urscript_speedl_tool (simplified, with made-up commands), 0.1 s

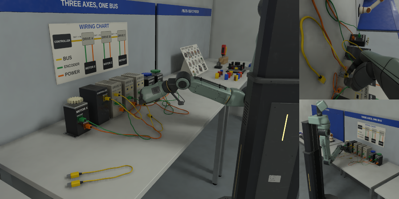R -31 428 1200, -37 58 73, -89 -1 -45, 3, tips 19 41 148, 21 71 150, 8 54 76, -14 52 67. Base. Camera 521, 0 32 95, 100 0 0

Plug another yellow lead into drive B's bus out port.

speedl(in_tool([-0.127, -0.053, 0.018, -0.41, 0.06, -0.30]), a=5)
rq_move(255)
set_thumb([0.003, 0.015, -0.004])
set_index([0.003, -0.017, -0.001])
set_middle([0.000, 0.000, 0.000])
set_ring([0.000, 0.000, 0.000])
set_base([0.000, 0.000, 0.00])
